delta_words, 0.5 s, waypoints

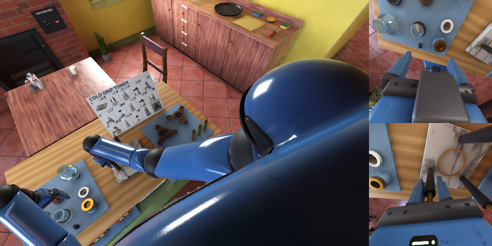R -380 825 295, 0 100 -1, 55 1 84, 32. L -538 742 78, 0 100 0, 65 0 76, 94. Base. Head -40 56. Camera 964, 0 83 55, 100 0 0

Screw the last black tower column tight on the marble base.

R left 1 close 32 L right 0 B500500500
